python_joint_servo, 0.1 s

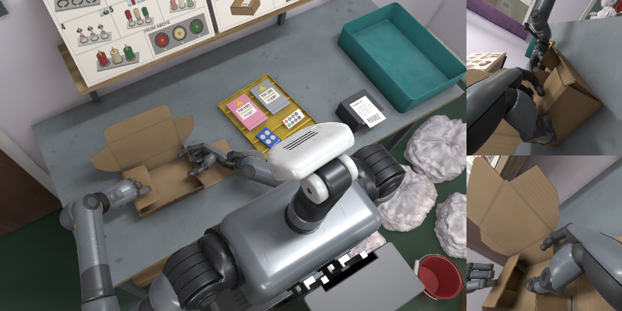R joints -7 18 -39 107 54 -16 43, 454 73 71, 2 99 -16, 99 -4 -10, 39, tips 22 9 124, 27 86 126, 6 44 73, -13 40 65. L joints -11 50 0 113 99 -66 -93, 447 266 73, 37 -26 -89, 5 96 -26, 22, tips 18 -20 107, 26 -73 105, 6 -44 73, -13 -41 65. Torso joints 658. Base. Camera -56 227 1189, 37 -24 -90, -50 -87 3
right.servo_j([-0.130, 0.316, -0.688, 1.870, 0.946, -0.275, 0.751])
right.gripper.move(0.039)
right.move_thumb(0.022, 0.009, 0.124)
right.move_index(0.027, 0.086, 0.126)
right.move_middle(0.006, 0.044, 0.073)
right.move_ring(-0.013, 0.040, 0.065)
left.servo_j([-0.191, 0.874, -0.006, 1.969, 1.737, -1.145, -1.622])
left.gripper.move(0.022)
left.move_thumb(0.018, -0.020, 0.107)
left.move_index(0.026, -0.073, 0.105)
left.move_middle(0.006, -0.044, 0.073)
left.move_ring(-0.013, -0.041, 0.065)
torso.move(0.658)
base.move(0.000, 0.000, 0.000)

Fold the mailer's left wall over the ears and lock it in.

right.servo_j([-0.123, 0.314, -0.695, 1.855, 0.952, -0.270, 0.744])
right.gripper.move(0.000)
right.move_thumb(0.019, 0.034, 0.120)
right.move_index(0.025, 0.060, 0.122)
right.move_middle(0.006, 0.044, 0.070)
right.move_ring(-0.013, 0.040, 0.062)
left.servo_j([-0.208, 0.910, -0.083, 2.037, 1.542, -1.060, -1.559])
left.gripper.move(0.003)
left.move_thumb(0.019, -0.035, 0.104)
left.move_index(0.026, -0.063, 0.104)
left.move_middle(0.006, -0.044, 0.070)
left.move_ring(-0.013, -0.041, 0.062)
torso.move(0.656)
base.move(0.000, 0.000, -0.001)
